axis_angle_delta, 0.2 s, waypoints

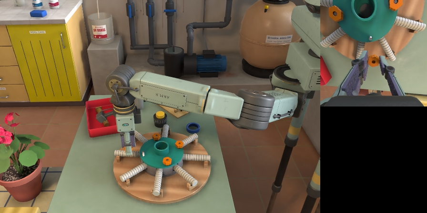R 777 194 118, 0 0 -100, -16 99 0, 27. Base. Camera 626 929 775, 5 -83 -56, -100 -4 -2

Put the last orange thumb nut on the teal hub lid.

position: -0.8 -0.3 0.3; rotation: -0.01 0.02 1.00 26.6; gripper: 2.2
base: 0.0 0.0 0.0
